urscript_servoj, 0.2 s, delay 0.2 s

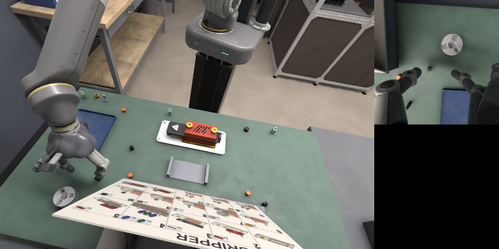R joints 20 55 13 80 -15 40 52, 753 -113 75, 22 8 -97, 31 -95 -1, 72, tips 0 -49 176, 30 124 157, 0 47 178, -30 125 157. Torso joints 863. Base. Camera 817 231 641, -56 -22 -80, -47 88 9
servoj([0.3549, 0.9644, 0.2225, 1.3950, -0.2691, 0.6946, 0.9003])
rq_move(134)
set_thumb([0.000, -0.049, 0.176])
set_index([0.030, 0.124, 0.157])
set_middle([0.000, 0.047, 0.178])
set_ring([-0.030, 0.125, 0.157])
set_torso([0.863])
set_base([0.000, 0.000, 0.0000])

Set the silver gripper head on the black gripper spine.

servoj([0.3831, 1.1575, 0.2895, 1.0463, -0.3177, 0.8618, 0.6433])
rq_move(133)
set_thumb([0.000, -0.049, 0.175])
set_base([0.000, 0.000, -0.0002])
